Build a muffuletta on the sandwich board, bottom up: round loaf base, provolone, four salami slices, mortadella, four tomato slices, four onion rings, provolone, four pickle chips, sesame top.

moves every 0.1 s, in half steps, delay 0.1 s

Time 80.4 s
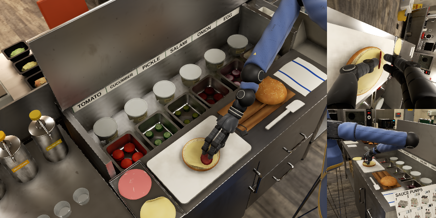C550 R525794435444560443458420457013t500481677i515516678m485517678e629703569

R521492517e540490509
R520486515e537484508
R516472513e538478510
R512462514500502500500t500501500i500499500e537474508
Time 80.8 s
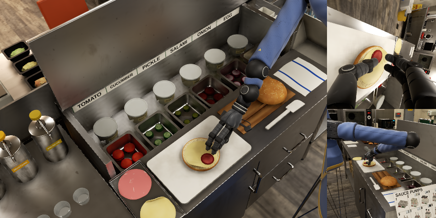C550 R529792439444560443458420457016t500480677i515519678m485518678e636701571

R509474548502510496500
R508492585507520493500
R508500604509526492500t500501500m500499500
R507500605508528490500e574478505
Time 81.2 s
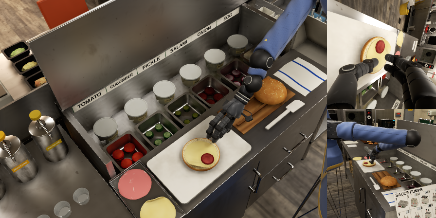C550 R531788453440564451451423460015t500481677i515518678m485518678e647696573

R504500604508528490500e564476502
R504500604508526490500e562480498
R506500603506526488500e558482499
R507498605506528488500e555486498
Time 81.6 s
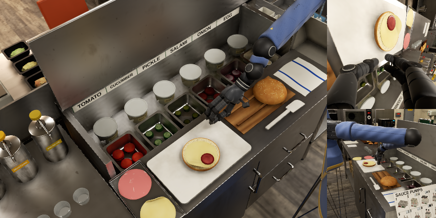C550 R531789476437570466438429467014t500481677i515518678m485517678e661692574

R507498605506528488500e548486499
R506500603506526488500e538486498
R506504603504526488500
R504508604504526488500
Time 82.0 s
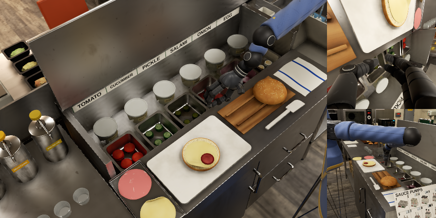C550 R532789500438576481427435478014t500481677i515518678m485517678e671689574

R505518601504526488500
R503528600504526488500
R504536597504526488500e498500501
R505542591504524488500e491498504
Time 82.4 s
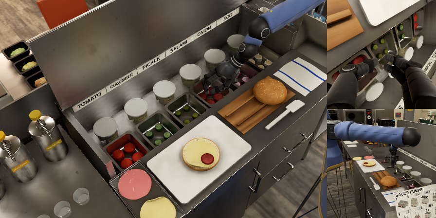C550 R533795524443582493419442492014t500481677i515518678m485517678e676689573

R504544587503522491500e491502501
R504542580502522492500e490504502
R503532561500518493500
R502520538501510494500
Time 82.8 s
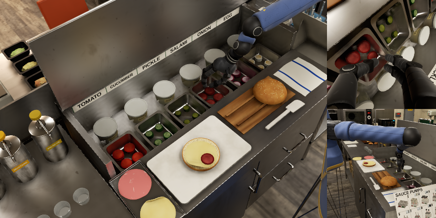C550 R533805543448586503415448506014t500481677i515518678m485517678e674689573

R503508518502506496500
hold
R501496497
hold
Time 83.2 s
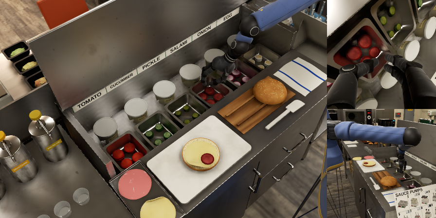C550 R533807547450587505414450509014t500481677i515518678m485517678e672689574

hold
R501514497501498497500e487496502
R501532497500498493500e472498505
R498546497500498490500e459506504
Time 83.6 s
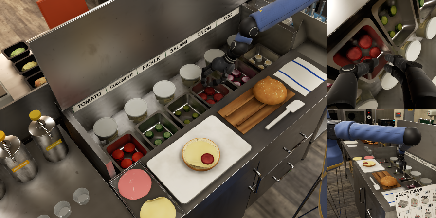C550 R533809546452588504413452508014t500481677i515518678m485517678e671689574

R498554497499498488500e453512503
R499556498498500487500e449508504
R501556497498500487500
R501548497
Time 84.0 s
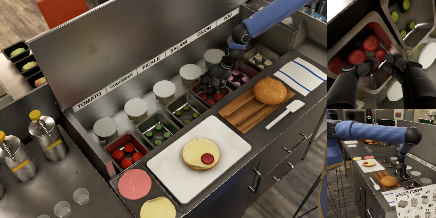C550 R533822547460592503409460508014t500481677i515518678m485517678e660690574

R502538499501500497500
R497522499
R493514500
R488508501
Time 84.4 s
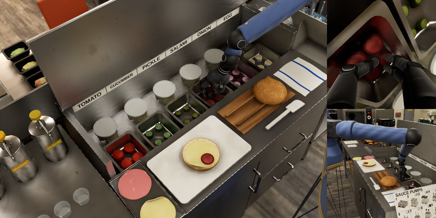C550 R532830547462593503408462508014t500481677i515518678m485517678e654693574

R487504502
R488500504
R490498502
R488498501
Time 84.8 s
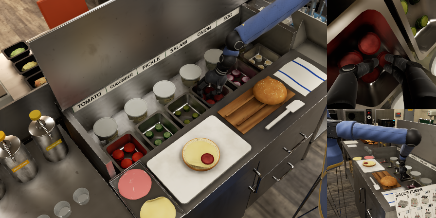C550 R529832548462593503408462508014t500482676i515518678m485517678e651694574

R487498499501500502500
R493496497501498516500
R501496497503498532500e566514501
R508494497505500538500
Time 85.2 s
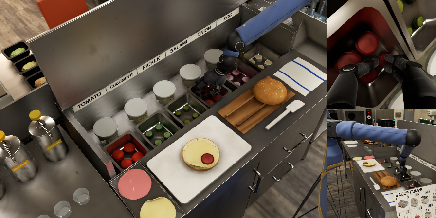C550 R527832548456590503411456507013t500482676i515518678m485517678e652695574

R505492497504502541500t500499501
R503488498503500539500t500499500
R502484499505500538500
R501478497503500537500
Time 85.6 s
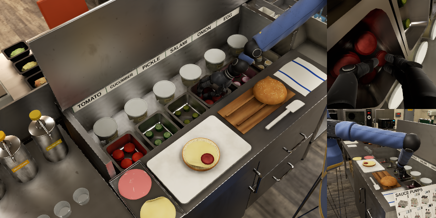C550 R527830548433574505426433506014t500481677i515518678m485517678e667699573

R499476498504500534500t500501500
R497474499503500529500
R494476499503500525500
R490476500502500520500
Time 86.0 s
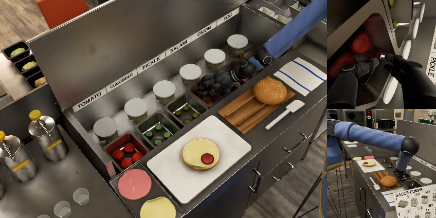C550 R526825548419558507442418504014t500481677i515518678m485517678e675703572

R487478499501500516500
R484478499501500512500
R484482499501500509500
R487488499
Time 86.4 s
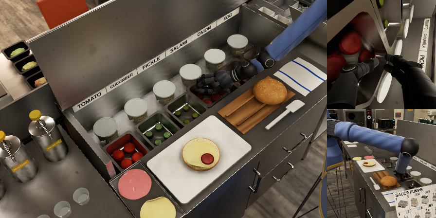C550 R523821548413549507451413504014t500481677i515518678m485517678e676704572

R490494500
R493500500499500496500
R496506498499500491500e485492503
R498512497498500480500
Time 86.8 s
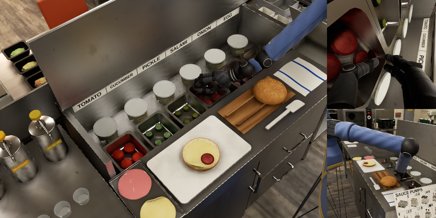C550 R521820549414550507450413504013t500481677i515518678m485517678e674705572

R495518496497500468500
R495520496497500463500
R496518498497500463500
R498508501497500475500
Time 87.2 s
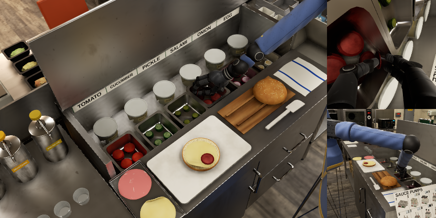C550 R520826548427568506432426506014t500481677i515518678m485517678e669701573

hold
hold
R502496496502500499500t500504500i500495500m500496500
Rt500505500m500495500
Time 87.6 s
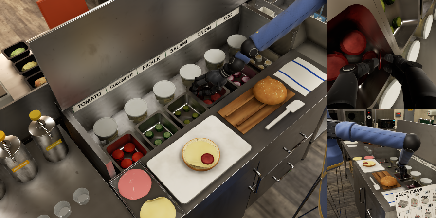C550 R520827549432573505427432506013t500482677i515517678m485517678e665699573

Rt500505500i500494500m500495500
Rt500505500i500494500m500495500
Rt500505500i500494500m500495500
Rt500501500i500499500m500499500
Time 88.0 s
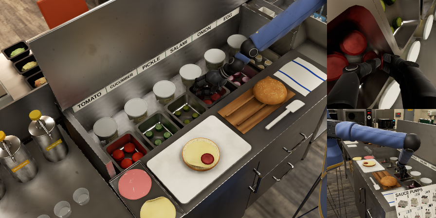C550 R520827548432573505427432506002t500487677i515511679m485512678e665699573

Rt500501499i500499499
hold
hold
R506496498
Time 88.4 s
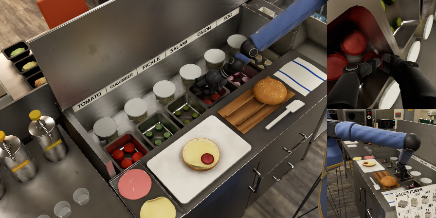C550 R520827548432573505427432506002t500487677i515511679m485512678e665699573

R512492496
R514478495
R511468495
R507476495
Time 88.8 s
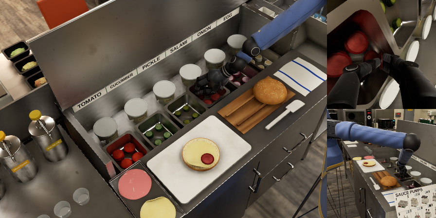C550 R523824548432573505427432506002t500487677i515511678m485512678e667699573

R503490498
R499496498
hold
hold
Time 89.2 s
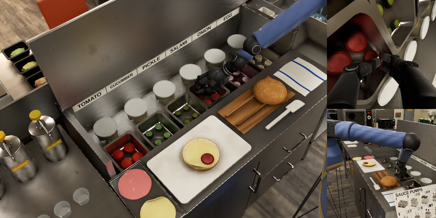C550 R523823548432573505427432506002t500487677i515511678m485512678e669698573

hold
R507456495500496500500e522482500
R511416495501492502500e545468498
R514398495501490502500e558468496
R514402493499490503500e553476492
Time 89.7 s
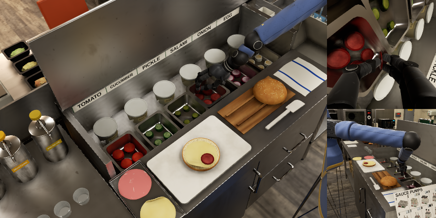C550 R524814548432573504427432503002t500487677i515511678m485512678e674694573

R511404488498490501500
R510408476498488501500
R508420455499482503500
R507434432501478504500
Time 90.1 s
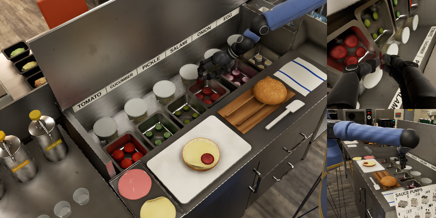C550 R527794545431572498428431498002t500487677i515511678m485512678e685690572

R503458413501478504500
R501480402499478506500
R499492396498476504500
R499496396498476504500e477498506
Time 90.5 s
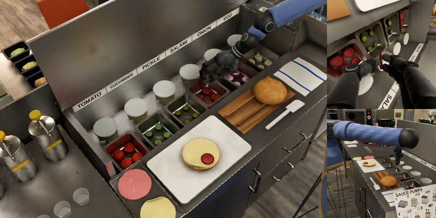C550 R528784528429570487432428487002t500487677i515511678m485512678e687689572

R499498396498476504500e470496506
R500498395499476506500
R500498395497478507500
R500498395496478505500
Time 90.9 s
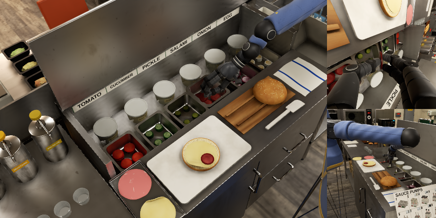C550 R528784505431567474437426475002t500487677i515511678m485512678e680689573

R499498396498476504500
R497498397498476504500e451504507
R499500396496476505500e443504503
R499498396496478505500
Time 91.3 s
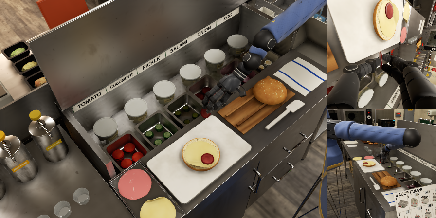C550 R528785483434565461445424467002t500487677i515511678m485512678e670691574

R500498398497478502500
R500498398497476502500
R497508405498478504500e433514498
R499520418498482504500e439518496
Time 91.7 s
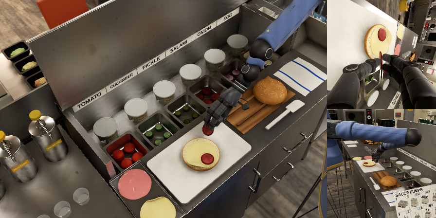C550 R529785460440562449453422460002t500487677i515511678m485512678e655693574

R501534448497490502500e461522496
R502546479498496501500
R502536496
R503528501
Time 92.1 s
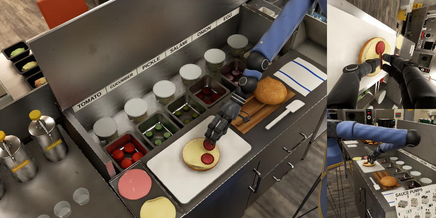C550 R528792448444560443458420457002t500487677i515511678m485512678e644697573

R500512500500500500500
hold
hold
R502498496
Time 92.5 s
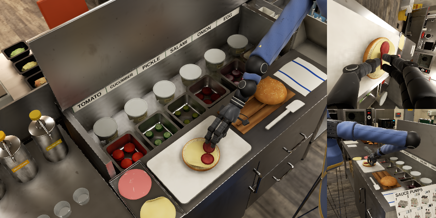C550 R529796449444560443458420457002t500487677i515510678m485512678e643700572

hold
hold
R499494496t500501500
R497492495t500499500i500499500
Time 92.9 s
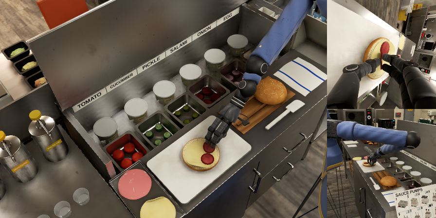C550 R529796449444560443458420457002t500487677i515510678m485512678e643700572

R495490493t500498500i500502500m500502500
R498490494t500497500i500503500m500503500
R504492499t500496500i500505500m500505500
R509496506t500495500i500507500m500506500
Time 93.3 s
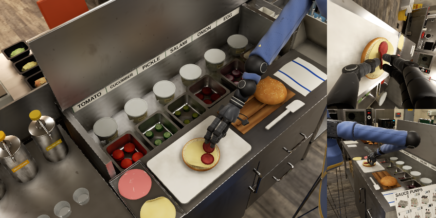C550 R528795448444560443458420457005t500485677i515512678m485513678e642699572

R516498513
R520496515
R521492517
R519484516
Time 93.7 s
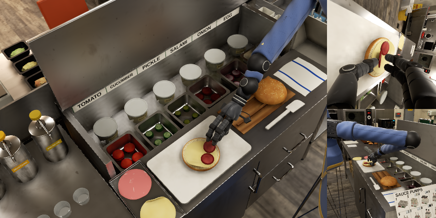C550 R531794451444560443458420457016t500480677i515518678m485519678e648699573

R516472513
R512462514502500499500e534474503
R505472545509500492500e529460504
R501490582516502481500t500501500i500499500m500499500e523456501
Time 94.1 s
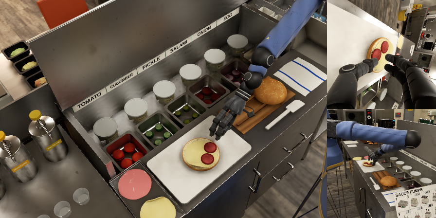C550 R534789455444560443458420457016t500480677i515519678m485519678e655695574

R499500600520504476500e516458501
R500502602523502477500e508462502
R498502603523502477500e496466498
R497500602522504475500e484466499
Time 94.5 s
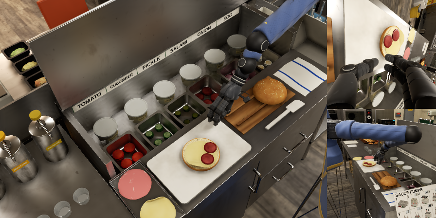C550 R534789475452575453447433448015t500481677i515518678m485518678e659687574

R499500600523504474500e478466500
R498500603525502476500e466464497
R499504600525502476500e462468497
R498508599522504475500e456472496
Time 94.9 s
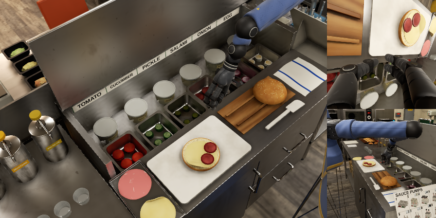C550 R534790498465588467436452440015t500481677i515518678m485518678e655679574

R499518593520504476500e451478495
R498526589521502478500
R498536582520502479500
R498544574518504480500
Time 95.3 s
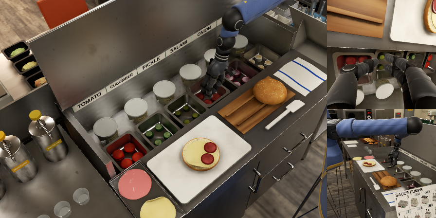C550 R533794519479596481429472436014t500481677i515518678m485518678e646674573

R499550569517502483500
R501554565516502484500e440504490
R502556562514502485500
R501554558514502485500
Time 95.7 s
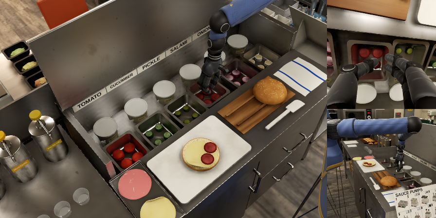C550 R533805535491599492425488435014t500481677i515518678m485518678e635675571

R505556545512502489500
R504554531508500494500
R511550519505500497500
R515542511e505546504
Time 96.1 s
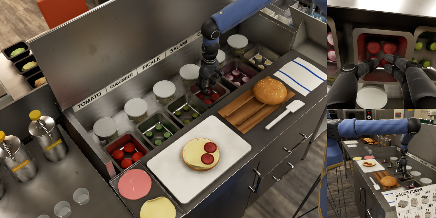C550 R533818546499600499424499435014t500481677i515518678m485518678e626678570

R519526514
R523510516
R522500514
R520496511
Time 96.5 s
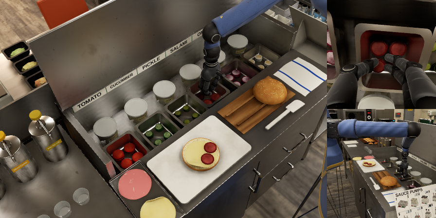C550 R537825550500600500424500435014t500481677i515518678m485518678e629684570

R517496510
R518498512
R519498514t500499500
R518498512
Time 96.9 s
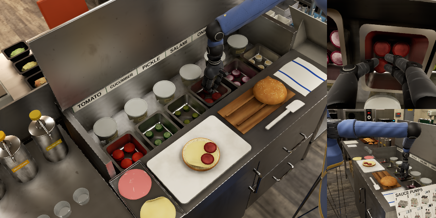C550 R540825553500600500424500435014t500482677i515518678m485518678e633684571

R511498505t500498500
hold
hold
R495494493
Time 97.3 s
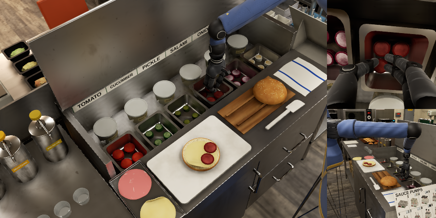C550 R543825555500600500424500435014t500481677i515518678m485518678e636685572

R492490488t500499500
R487482485
R484472484
R481462484t500501500e486484497
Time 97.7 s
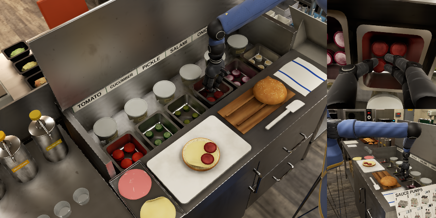C550 R541823553500600500424500435015t500480677i515518678m485518678e634684572

R483456483498498501500e488482496
R491466487495492503500
R497478492491486508500
R502488496489482512500
